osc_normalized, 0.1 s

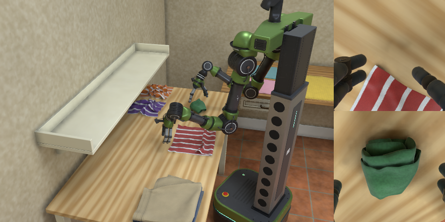R 505 13 90, 0 0 -100, -27 -96 0, 126, tips 0 -74 146, 12 72 147, -12 73 147. L 373 529 86, 14 18 -97, 80 -61 0, 60, tips 0 39 145, 12 -38 146, -12 -38 146. Base. Camera -659 1669 1182, 57 -64 -51, -76 -65 -2

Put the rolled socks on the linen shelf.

[0.000, -0.001, -0.033, 0.000, 0.000, 0.000, -1.00, 0.000, 0.000, 0.000, 0.000, 0.000, 0.000, 0.000, 0.000, 0.000, 0.000, 0.000, 0.000, 0.000, 0.000, 0.000, 0.04, 0.000, 0.000, 0.000, 0.000, 0.000, 0.000, 0.000, 0.000, 0.000, 0.000, 0.000, 0.000]
